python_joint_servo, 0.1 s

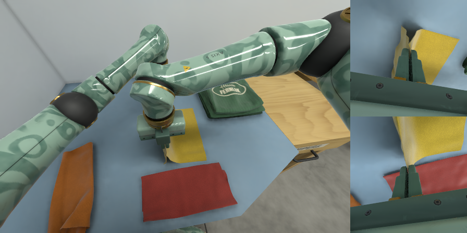R joints 116 6 -102 109 -107 92 64, 375 32 938, 1 -2 -100, 15 -99 3, 3. L joints 84 4 -54 61 113 -140 -71, 603 55 936, -1 -3 -100, 15 -99 3, 3. Torso joints 257. Base. Head 0 49. Camera 179 0 1289, 66 0 -75, 0 -100 0
right.servo_j([2.026, 0.100, -1.773, 1.899, -1.865, 1.614, 1.113])
right.gripper.move(0.003)
left.servo_j([1.473, 0.076, -0.944, 1.072, 1.971, -2.450, -1.235])
left.gripper.move(0.003)
torso.move(0.257)
base.move(0.000, 0.000, 0.000)
head.move(0.002, 0.850)

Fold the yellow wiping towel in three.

right.servo_j([2.041, 0.147, -1.768, 1.933, -1.856, 1.618, 1.096])
right.gripper.move(0.005)
left.servo_j([1.506, 0.028, -0.955, 1.009, 1.966, -2.454, -1.235])
left.gripper.move(0.006)
head.move(0.004, 0.850)
